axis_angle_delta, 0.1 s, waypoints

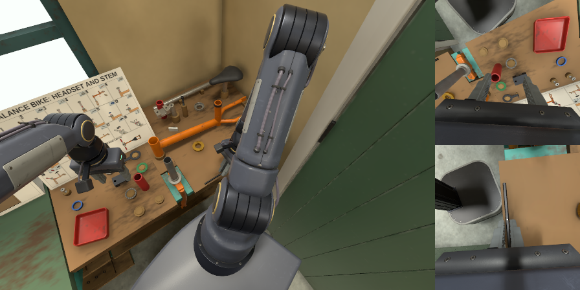R 217 -348 796, 12 40 -91, 95 -30 0, 9. L 402 -71 961, 0 0 -100, 71 71 0, 59. Base. Camera 16 -57 1512, 34 -43 -84, -78 -62 0

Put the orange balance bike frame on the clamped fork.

right position: 0.0 0.0 0.0; rotation: -0.60 -0.12 0.79 0.6; gripper: 0.0
left position: 0.0 0.0 0.1; rotation: 0.14 0.65 0.74 0.4
base: 0.0 0.0 0.0
